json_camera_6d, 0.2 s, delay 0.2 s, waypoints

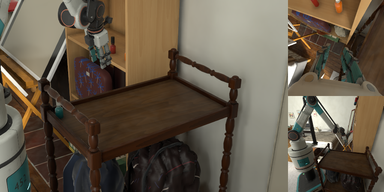R -174 -151 1717, 5 64 76, 69 53 -49, 45. Camera 1420, 1 -90 -43
{"arm": {"position": [-0.174, -0.151, 1.717], "rotation": [0.721, -0.553, 0.417, 0.691, 0.530, -0.491], "gripper": 0.045}}

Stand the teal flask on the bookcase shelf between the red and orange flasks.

{"arm": {"position": [-0.186, -0.125, 1.678], "rotation": [0.753, -0.422, 0.505, 0.657, 0.516, -0.549], "gripper": 0.045}}
